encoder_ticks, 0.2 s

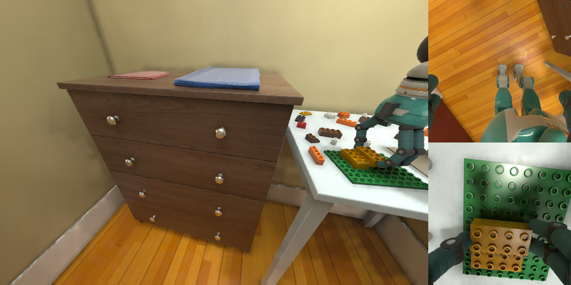R joints -48 49 45 121 -110 85 31, 84 -566 38, 0 0 -100, -73 69 0, 57, tips 0 -37 145, 12 39 146, -12 36 146. L joints 108 60 -49 113 -62 111 -4, 348 132 390, 0 0 -100, 0 -100 0, 126, tips 0 75 145, 12 -74 147, -12 -74 147. Torso joints 467. Base. Head -46 32. Camera 170 -64 258, 59 -61 -53, -72 -70 0
1502,2601,2560,3430,797,3019,2399,57,0,-37,145,12,39,146,-12,36,146,3278,2734,1486,3339,1347,3314,2001,126,0,75,145,12,-74,147,-12,-74,147,467,0,0,2048,1527,2414

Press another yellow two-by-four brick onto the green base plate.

1508,2598,2546,3425,787,3011,2400,43,0,-3,134,12,10,139,-12,11,140,3278,2734,1486,3339,1347,3314,2001,126,0,75,145,12,-74,147,-12,-74,147,467,0,0,2048,1528,2414
